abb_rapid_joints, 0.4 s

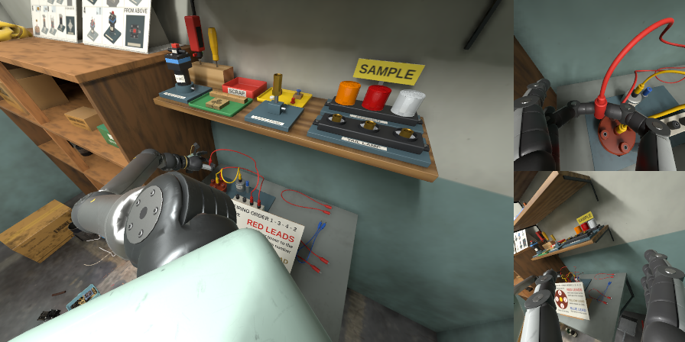R joints -16 51 51 142 -53 29 -165, 407 -221 576, 51 86 -7, 80 -50 -34, 126, tips 0 -75 145, 23 74 147, 0 74 147, -23 74 147. L joints -53 40 63 72 -43 20 130, 236 815 193, 82 22 -53, 26 -96 0, 8, tips 0 14 127, 23 -78 145, 0 -11 129, -23 -77 145. Torso joints 939. Base. Head 61 43. Camera 91 74 811, 35 64 -68, 88 -48 0
T_ROB_R: MoveAbsJ [-15.6,51.1,51.2,141.9,-53.3,29.2,-165.4], vmax, fine, tool0;
T_ROB_R: g_MoveTo 126.1;
T_ROB_R: Set_thumb [0.0,-75.3,145.1];
T_ROB_R: Set_index [23.0,73.6,146.7];
T_ROB_R: Set_middle [0.0,73.6,146.7];
T_ROB_R: Set_ring [-23.0,73.6,146.7];
T_ROB_L: MoveAbsJ [-52.7,40.5,62.6,71.7,-42.7,19.7,129.8], vmax, fine, tool0;
T_ROB_L: g_MoveTo 7.8;
T_ROB_L: Set_thumb [0.0,14.4,127.4];
T_ROB_L: Set_index [23.0,-78.3,144.7];
T_ROB_L: Set_middle [0.0,-11.1,129.2];
T_ROB_L: Set_ring [-23.0,-77.1,144.7];
Set_torso [938.6];
Set_base [0.0,0.0,0.0];
Set_head [61.1,43.1];

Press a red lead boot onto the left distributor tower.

T_ROB_R: MoveAbsJ [-15.5,51.1,51.2,141.9,-53.3,29.2,-165.3], vmax, fine, tool0;
T_ROB_L: MoveAbsJ [-48.8,38.2,56.4,63.0,-39.1,33.5,120.7], vmax, fine, tool0;
T_ROB_L: g_MoveTo 0.0;
T_ROB_L: Set_thumb [0.0,-0.4,118.0];
T_ROB_L: Set_index [23.0,-78.7,144.8];
T_ROB_L: Set_middle [0.0,13.1,112.9];
Set_head [61.0,43.1];
